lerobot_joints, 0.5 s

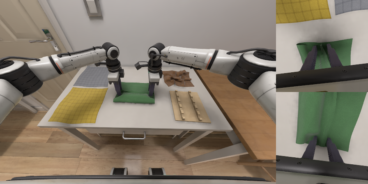R joints 91 16 -99 69 -86 82 -36, 548 -80 818, 0 0 -100, 100 -2 0, 34. L joints 86 22 -90 72 87 -87 -41, 553 121 819, 0 -1 -100, 100 -1 0, 34. Torso joints 292. Base. Head 0 48. Camera 149 0 1259, 67 0 -74, 0 -100 0
{"right_j1.pos": 90.7, "right_j2.pos": 15.8, "right_j3.pos": -98.8, "right_j4.pos": 69.4, "right_j5.pos": -86.3, "right_j6.pos": 82.0, "right_j7.pos": -35.8, "right_grip.pos": 27, "left_j1.pos": 85.6, "left_j2.pos": 22.0, "left_j3.pos": -90.0, "left_j4.pos": 71.8, "left_j5.pos": 86.8, "left_j6.pos": -86.8, "left_j7.pos": -41.0, "left_grip.pos": 27, "t1.pos": 291.6, "forward.pos": 0.0, "left.pos": 0.0, "turn_left.pos": 0.0, "pan.pos": 0.1, "tilt.pos": 48.1}

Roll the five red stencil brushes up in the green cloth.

{"right_j1.pos": 90.6, "right_j2.pos": 15.9, "right_j3.pos": -98.9, "right_j4.pos": 69.4, "right_j5.pos": -86.4, "right_j6.pos": 81.8, "right_j7.pos": -35.8, "right_grip.pos": 20, "left_j1.pos": 85.5, "left_j2.pos": 21.7, "left_j3.pos": -90.2, "left_j4.pos": 71.5, "left_j5.pos": 86.5, "left_j6.pos": -86.9, "left_j7.pos": -40.9, "left_grip.pos": 21, "t1.pos": 291.6, "forward.pos": 0.0, "left.pos": 0.0, "turn_left.pos": 0.0, "pan.pos": 0.2, "tilt.pos": 48.1}
